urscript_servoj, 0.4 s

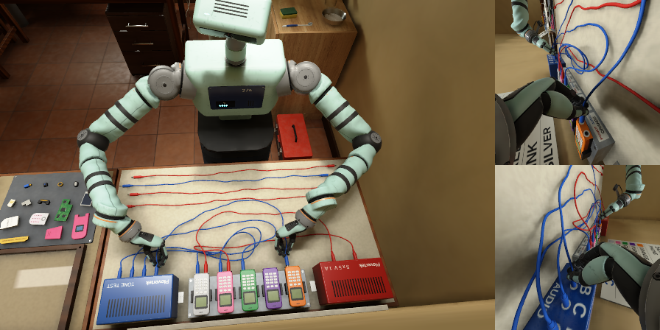R joints 45 63 -29 92 108 -54 -72, 605 -269 50, 68 1 -73, -1 100 1, 0, tips 14 34 105, 20 42 105, 7 47 107. L joints 60 55 -49 100 80 -46 -40, 602 125 51, 68 -1 -73, 0 100 -1, 0, tips 15 -34 105, 21 -42 106, 7 -47 107. Torso joints 201. Base. Camera 777 -40 892, -51 7 -86, 8 100 4
servoj([0.7850, 1.1063, -0.5140, 1.6134, 1.8886, -0.9380, -1.2487]) # right
rq_move(255) # right
set_thumb([0.014, 0.034, 0.105]) # right
set_index([0.020, 0.042, 0.105]) # right
set_middle([0.007, 0.047, 0.107]) # right
servoj([1.0506, 0.9629, -0.8553, 1.7456, 1.4038, -0.8055, -0.6936]) # left
rq_move(255) # left
set_thumb([0.015, -0.034, 0.105]) # left
set_index([0.021, -0.042, 0.106]) # left
set_middle([0.007, -0.047, 0.107]) # left
set_torso([0.201])
set_base([0.000, 0.000, 0.0000])

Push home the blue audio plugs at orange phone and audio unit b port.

servoj([0.8103, 1.0818, -0.5214, 1.5645, 1.8947, -0.9519, -1.2669]) # right
set_thumb([0.015, 0.052, 0.098]) # right
set_index([0.018, 0.035, 0.102]) # right
set_middle([0.005, 0.037, 0.101]) # right
servoj([1.0655, 0.9451, -0.8604, 1.6894, 1.4255, -0.8007, -0.7379]) # left
set_thumb([0.015, -0.054, 0.097]) # left
set_index([0.018, -0.034, 0.102]) # left
set_middle([0.005, -0.034, 0.101]) # left
